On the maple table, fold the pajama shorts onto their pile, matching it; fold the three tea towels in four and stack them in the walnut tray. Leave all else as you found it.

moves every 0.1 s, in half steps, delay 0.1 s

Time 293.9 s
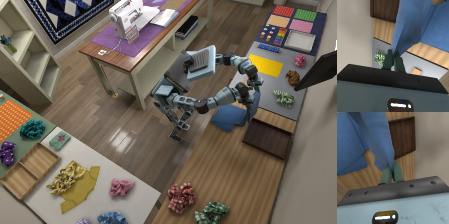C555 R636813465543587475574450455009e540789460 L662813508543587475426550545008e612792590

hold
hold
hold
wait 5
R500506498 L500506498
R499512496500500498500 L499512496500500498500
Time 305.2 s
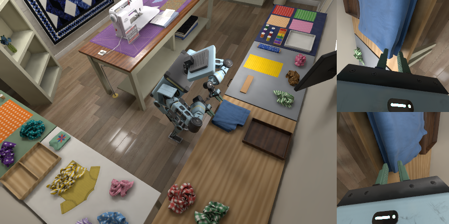C555 R574877495563569465558428463027e528822440 L601878539564569465442573537026e619832614

R491478506506500511500 L489478506506500511500
R496468501506500513503 L496468501506500511503
R498456500506500513500 L498456500508500513500
R498448500506500513504 L498446500508500515503e505456503
R496442501508500515500 L498442500508500515500e505452503
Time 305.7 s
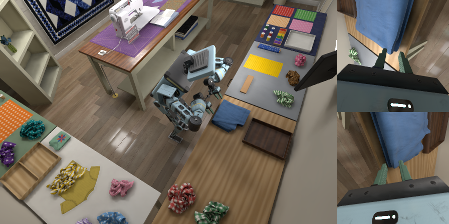C555 R572869497555578469566437459036e526814438 L599869540555578469434563542036e620824615

R496440499508500515500 L498440500508500515503
R498444498506500513500 L498444500508500513500
R498450500506500511503 L500448500506500511500
R498462500506500509500 L498462500503500508500e500470502
R500474498503500506500 L500476500503498506500e498468498
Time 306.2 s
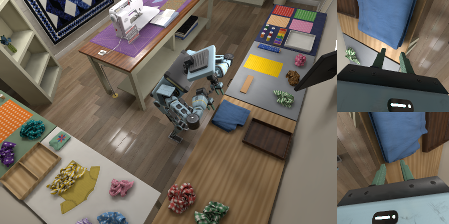C555 R571855497546585475572448455040e523806437 L598855540546585474428552545039e620816615

R500488498 L500488498
hold
hold
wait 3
L502502502
hold
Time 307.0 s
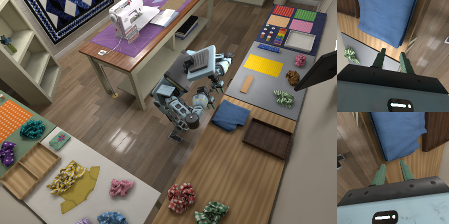C555 R571851496544587476574450454040e522804436 L598852540544587476426550545039e620812615

hold
hold
hold
B500497500
B501494500
B501491500
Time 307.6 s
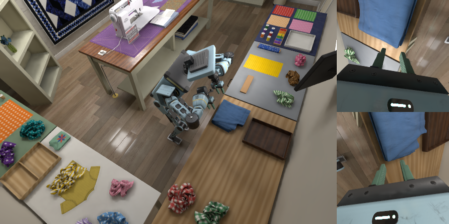C555 R571851496544587476574450454040e522804436 L598852540544587476426550545039e620812615

B501488500
R500500500 B501485500
B502483500
B502480499
B503477499
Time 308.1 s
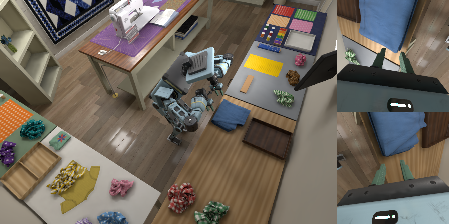C555 R568851489544587476574450454040e519804430 L595852533544587476426550545039e617812609

B503474500
B503472500
B503471500
B503469499
B504467499
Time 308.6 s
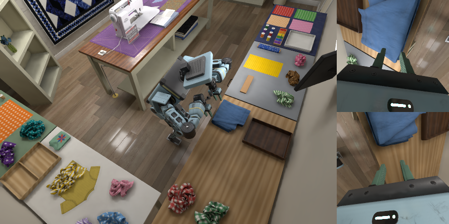C555 R562851475544587476574450454040e513804417 L589852519544587476426550546039e612812596

B504465499
B504463500
B504462500
B504462500
B504461499
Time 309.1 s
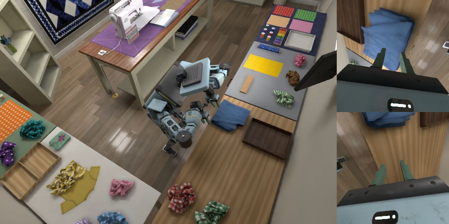C555 R554851455544587476573450454040e504804395 L581852499544587476426550546039e603812574

B504460499
B504460499
B505461500
B505461500
B504461500
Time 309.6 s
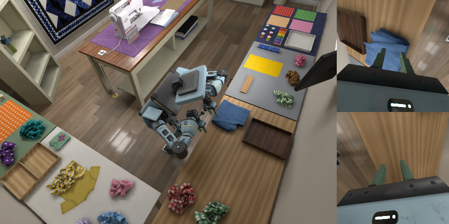C555 R546851437544587476573450454040e497804379 L573852480544587476427550546039e596812557

B504461499
B504462499
B504464499
B504466500
B503467500
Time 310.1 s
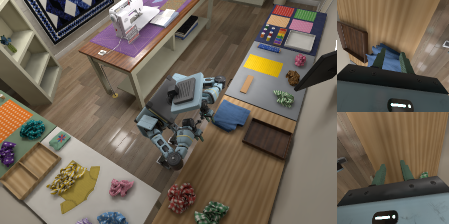C555 R537852416544587476573450454040e487804356 L565852459544587476427550546039e587812535

B503468500
B503470499
B503473499
B503475500
B503478500
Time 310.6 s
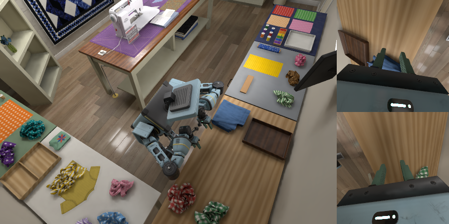C555 R531852401544587475573450454040e481804342 L558852445544587475427550546039e581812520

B502480500
B502483499
B501486500
B501489500
B501491500
